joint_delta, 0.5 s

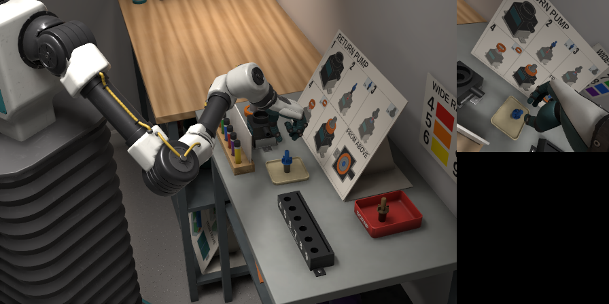R joints -6 48 113 19 -77 54, 417 -467 121, 0 0 -100, 81 -59 0, 22, tips 15 28 125, 24 65 125, 7 66 125, -10 40 66, -22 39 60. Torso joints 438. Base. Camera -806 -1240 1098, 64 51 -58, 59 -81 -6

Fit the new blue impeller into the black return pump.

R501474487487514475500t500500500i500500500m500501500l500500500 B500500500
